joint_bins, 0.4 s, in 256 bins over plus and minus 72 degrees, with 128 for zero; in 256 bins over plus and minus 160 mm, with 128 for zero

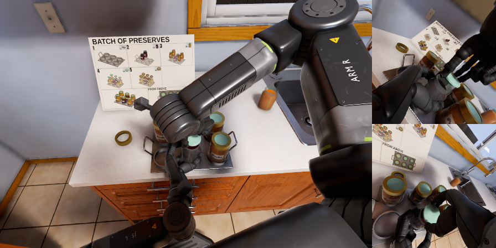R joints 106 29 -113 131 73 -102 150, 351 -152 134, 0 0 -100, 64 -77 0, 48, tips 16 15 124, 24 77 126, 6 78 125, -10 43 56, -22 41 51. L joints 24 10 -86 108 -52 -74 160, 348 -147 69, 55 -81 -21, -83 -56 0, 59, tips 15 -10 125, 24 -83 125, 6 -84 125, -10 -43 56, -22 -41 51. Torso joints 388. Base. Head -20 50. Camera 63 -28 566, 61 -22 -76, -34 -94 0

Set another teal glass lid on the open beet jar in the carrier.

128 128 128 128 128 128 128 88 128 128 128 128 128 128 128 128 128 128 128 128 128 128 128 128 128 128 128 128 128 128 117 127 128 128 128 128 128 128 128 128 128 128 128 128 128 128 128 128 128 128 128 128
